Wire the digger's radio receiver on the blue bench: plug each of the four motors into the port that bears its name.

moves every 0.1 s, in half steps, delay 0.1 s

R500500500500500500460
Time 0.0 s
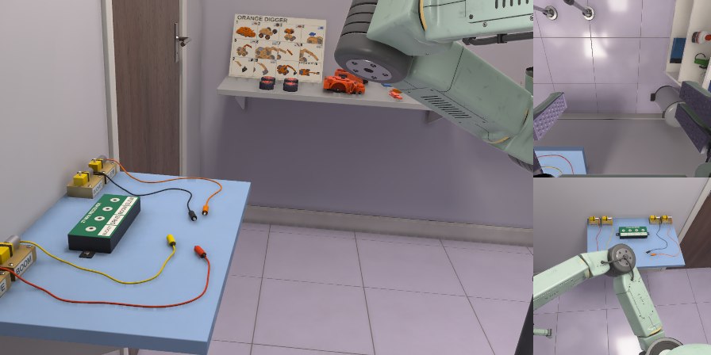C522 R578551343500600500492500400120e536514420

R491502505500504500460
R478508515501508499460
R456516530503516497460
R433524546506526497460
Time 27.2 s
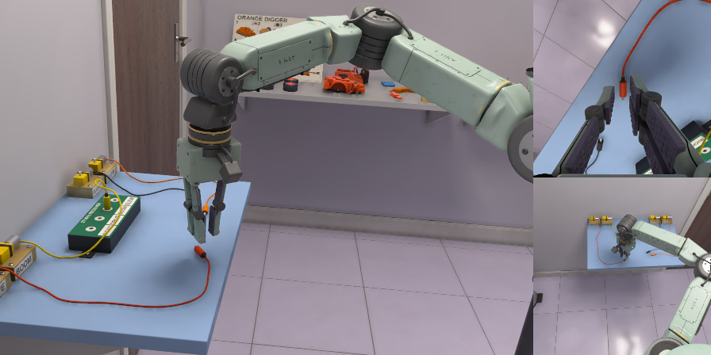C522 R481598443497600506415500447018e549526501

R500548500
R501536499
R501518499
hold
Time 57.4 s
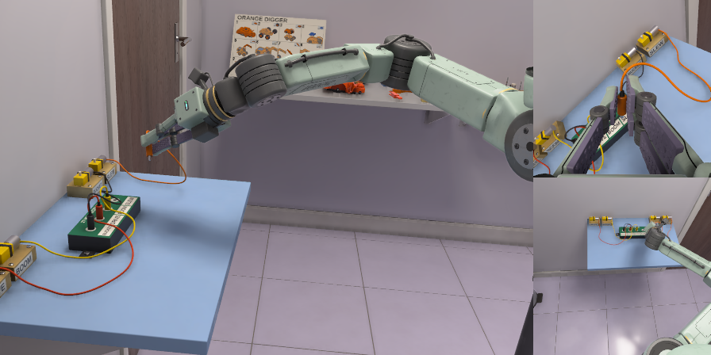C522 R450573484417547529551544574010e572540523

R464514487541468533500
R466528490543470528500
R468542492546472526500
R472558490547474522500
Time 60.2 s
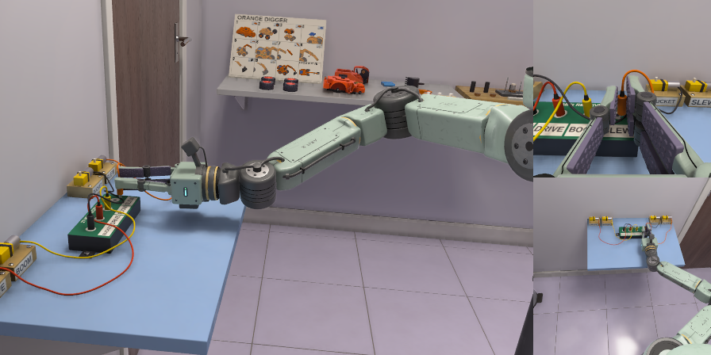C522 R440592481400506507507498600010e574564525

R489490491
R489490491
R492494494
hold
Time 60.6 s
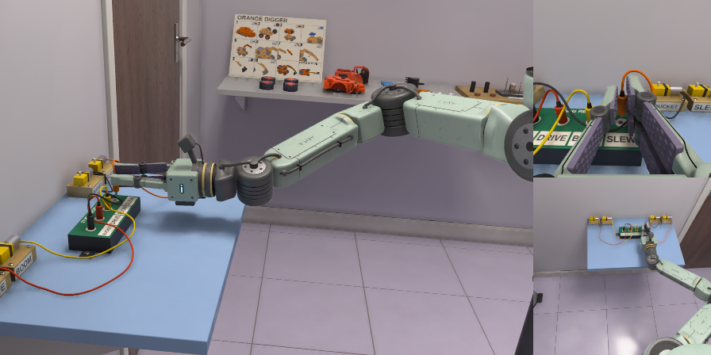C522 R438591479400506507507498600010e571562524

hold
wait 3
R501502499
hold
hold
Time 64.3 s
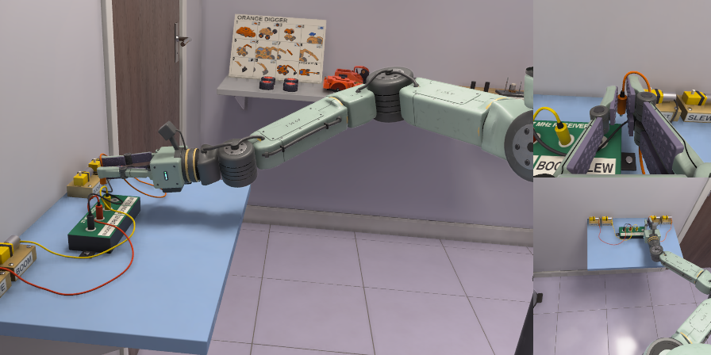C522 R429590488402516507507496600010e566553521

R487520509
R497522503
R503522500
R513514499
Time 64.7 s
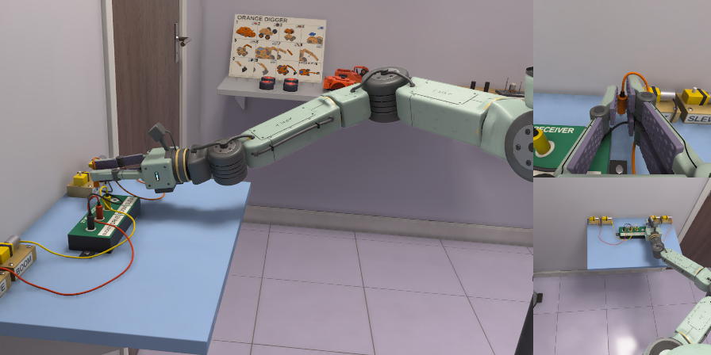C522 R427595489402518507506495600010e565556521

R521504499
R528500498
R534500498
R535500497
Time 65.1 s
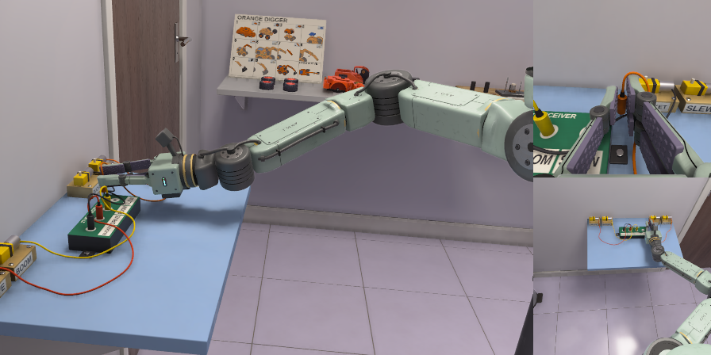C522 R432596489402518507506495600010e569556523

R537500499
R534500498
R530498497
R518490499
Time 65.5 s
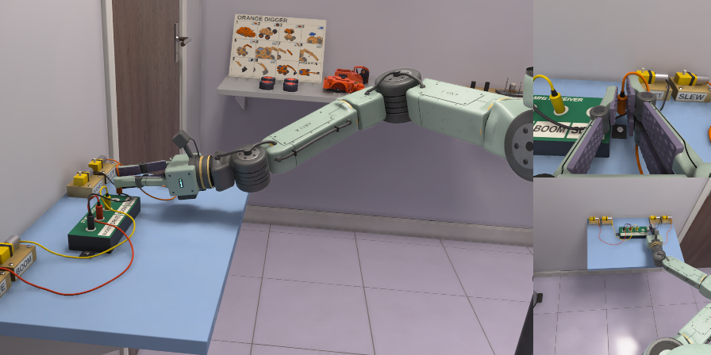C522 R440596488402518507506495600010e575555526

R506484500
R497478497
R493476493e489468494
R491482481e483472491
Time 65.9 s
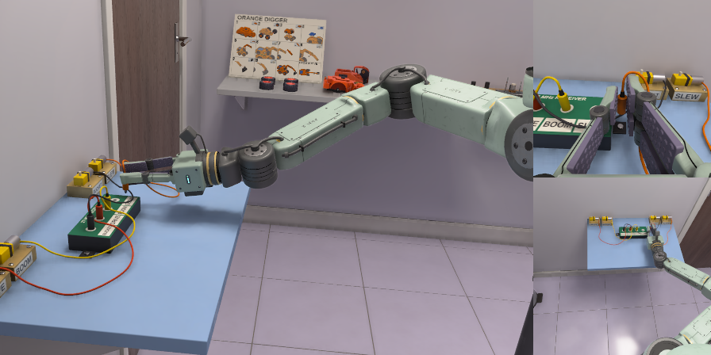C522 R440591488402518507506495600010e575551526

R490490468e478486488
R490496466e479502489
R491500467e478500488
R497504479e483504491
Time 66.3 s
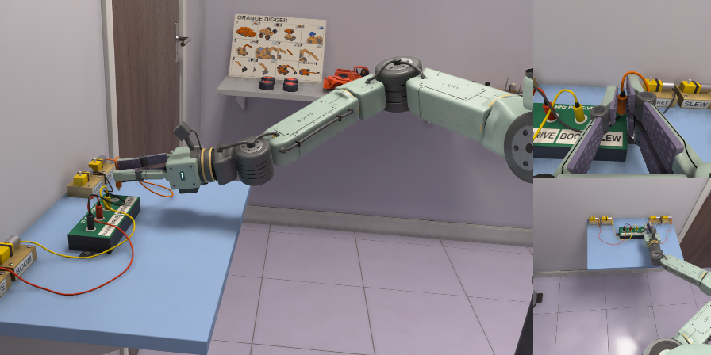C522 R438590481402518507506495600010e570549523

R499504487e494502497
Re500500500
hold
hold
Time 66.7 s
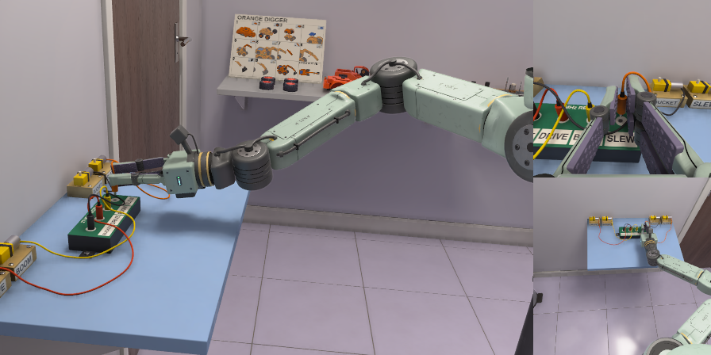C522 R438591480402518507506495600010e569550523

R500500500
R500502500
R499506499
R499510499
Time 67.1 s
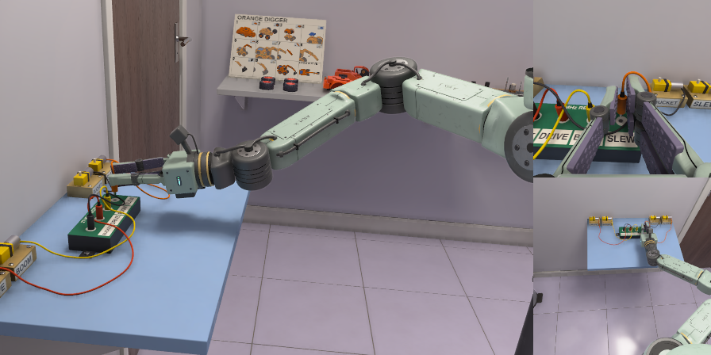C522 R438591479402518507506495600010e569550523

R500512500
R499512501
R499510501499500499500
R500510500
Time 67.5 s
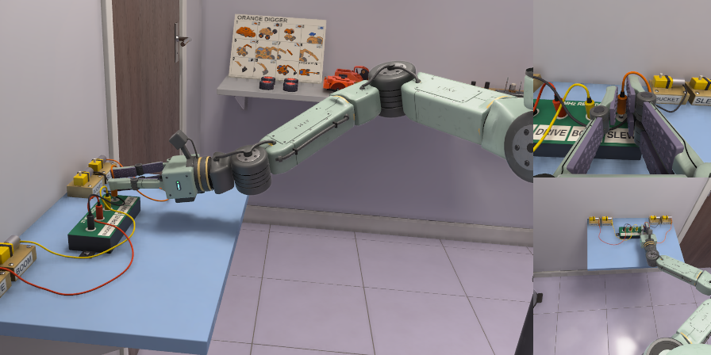C522 R438593480402518507506496600010e569552523

R501514499500500497500
R500518500
R500518500
R500516500499500496500
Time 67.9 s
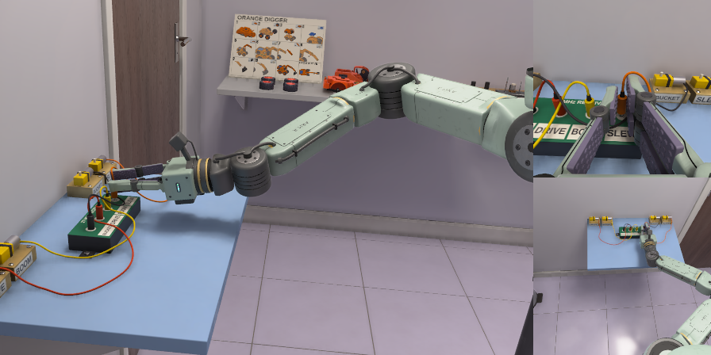C522 R438594479402517507506495600010e568553523

hold
hold
R500514500499494496500
R501514501499488496500
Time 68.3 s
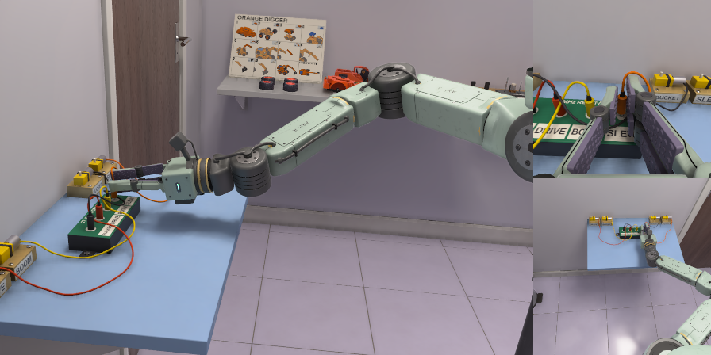C522 R438594480402518506505496600010e569553523

R501520501499480496500
R500526503502476496500
R500526503500476494500
R500528503500480494500
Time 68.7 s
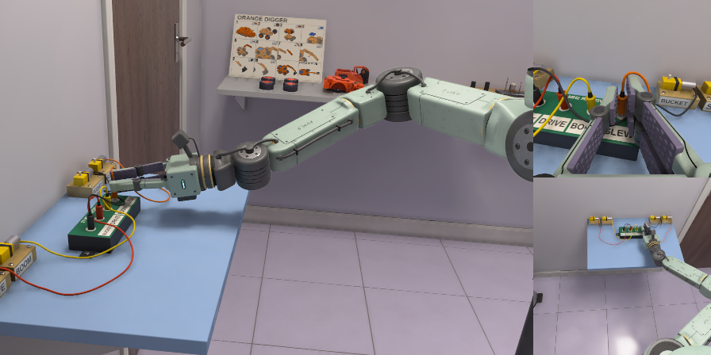C522 R438594480402517490489496599010e574556526

hold
hold
R499526499502500493500
hold
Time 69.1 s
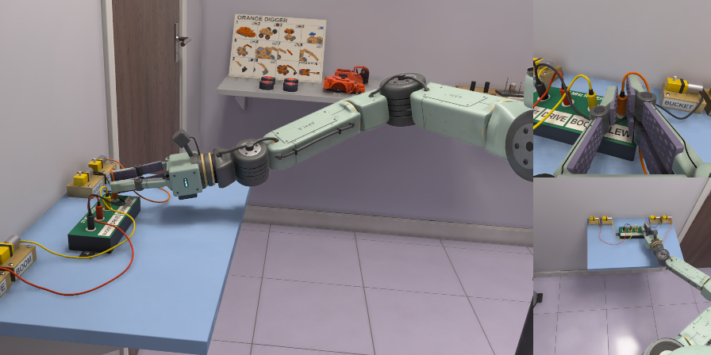C522 R438594480403517485484495599010e575557526

hold
R500528500499508493500
R499530499500516492500
R500530497500524492500
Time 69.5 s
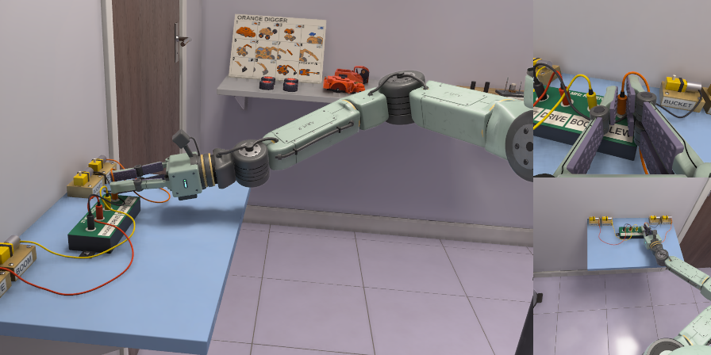C522 R438594480402518491490495599010e574555525

R499530496499530493500
R499528496497532494500
R499528496497532494500
R499528499496530493500
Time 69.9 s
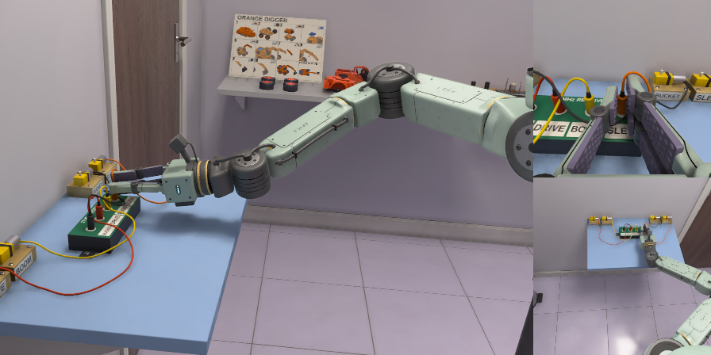C522 R438595479403518514513495599010e566552521

R499528499496528493500
R499528499497522494500
R499528499499514493500
R500528500499498493500
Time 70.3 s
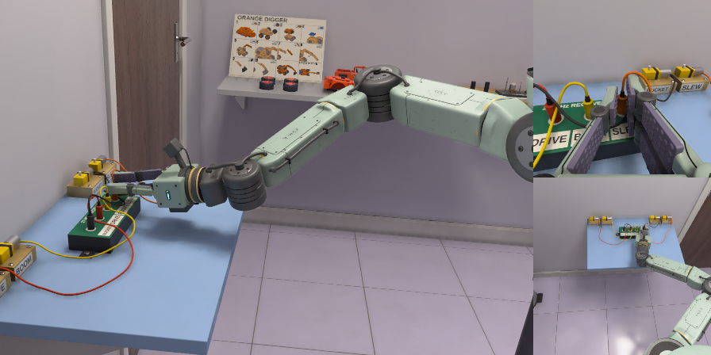C522 R438595479406519529529495596010e559553517

R501526501497484494500
R501526504497474494500
R500526503499468493500
R500526503499468493500
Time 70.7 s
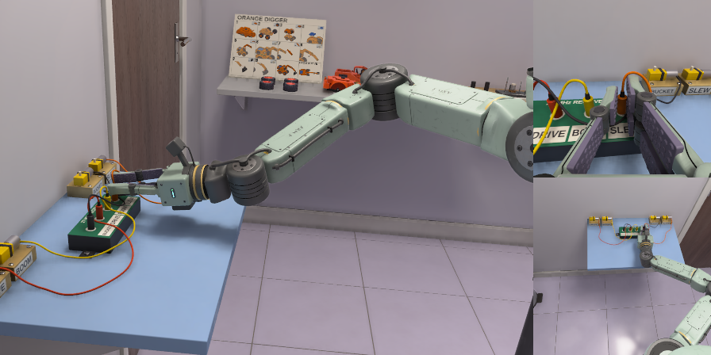C522 R438595479403518513512496599010e566553521

R500526503499468493500
R500526503500472494500
R501526501502476493500
R500526500502492493500
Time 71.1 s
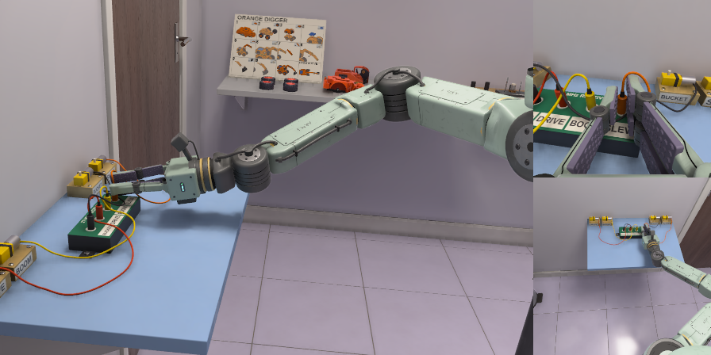C522 R438595480402518492491496599010e573555525

R501526499500506492500
R500526497500516492500
R500524497499520493500
R500518497499518496500
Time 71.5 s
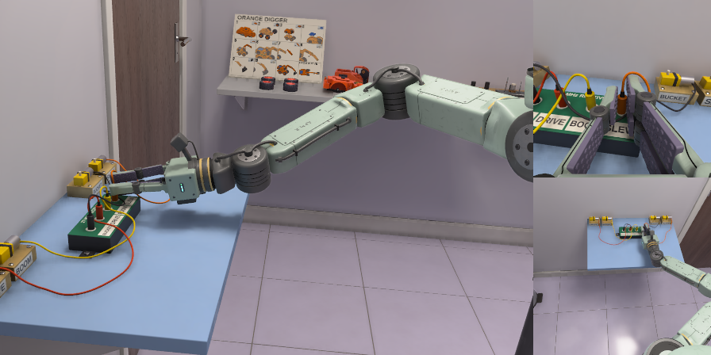C522 R438595480402519501500495600010e570553524

R501508499499512499500
R500504500500506500500
R500500500
R500498500500502500500
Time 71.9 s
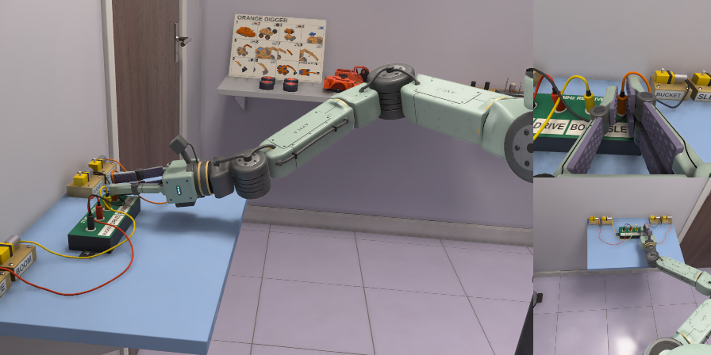C522 R438595479402518507506495600010e568553523

hold
hold
R500500500499500501514
hold
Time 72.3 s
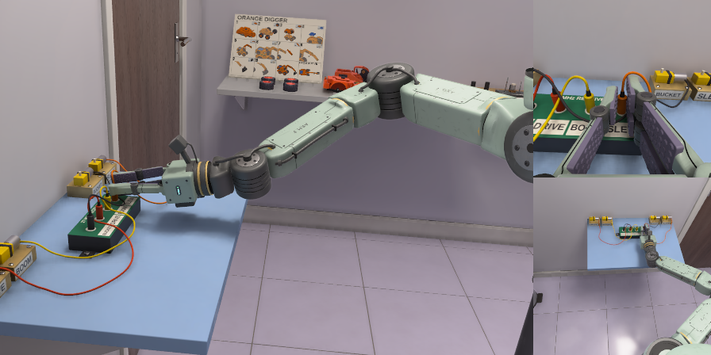C522 R438595480402518507506496600014e568553523

R500502500500500500500
hold
hold
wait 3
R513500499
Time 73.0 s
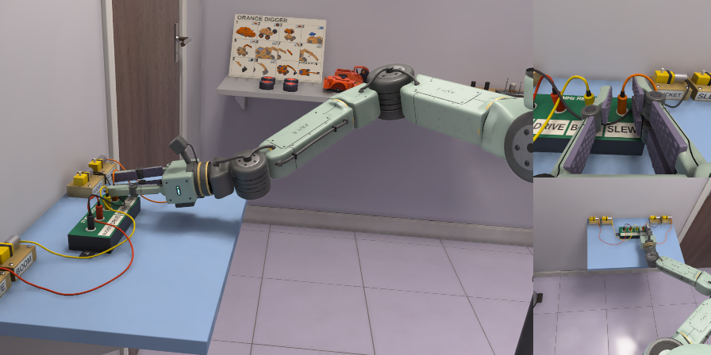C522 R438595479402518507506496600024e568553523

R528498498
R547488497
R560474496500500500540
R557450496500500500540
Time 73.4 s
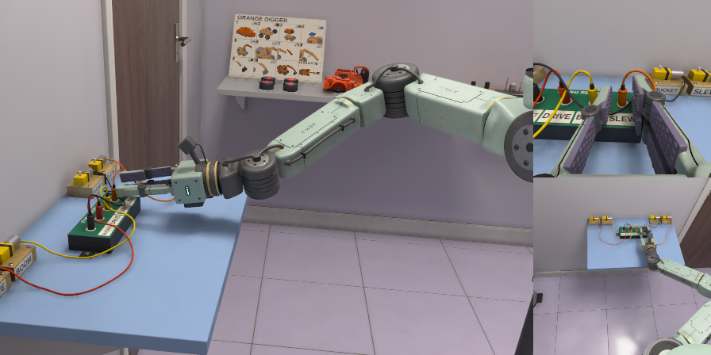C522 R445594479402518507507496600024e575550526

R550430498500500500540
R535420497500500500540
R527426497500500500535e527428500
R516444496
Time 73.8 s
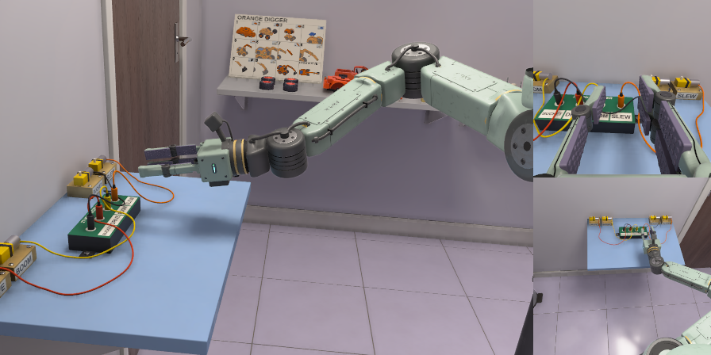C522 R455579478402518507507496600048e582536527

R510464499
hold
R500496500
hold
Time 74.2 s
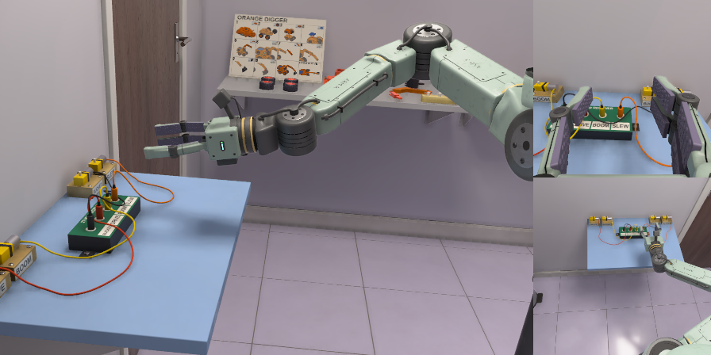C522 R457573478402518507507496600070e584532527

hold
hold
hold
hold
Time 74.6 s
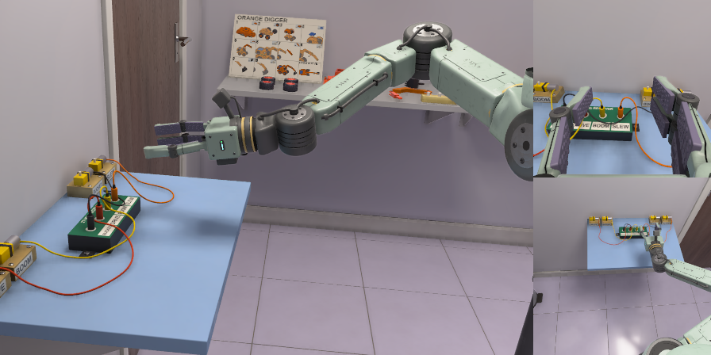C522 R457573478402518507507496600070e583532527

hold
hold
hold
hold
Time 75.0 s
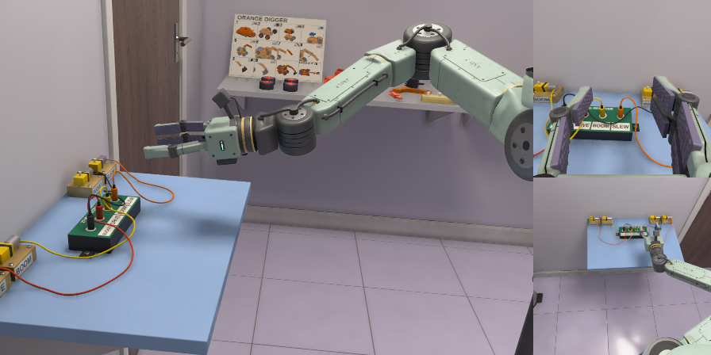C522 R457573478402518507507496600070e583532527

done
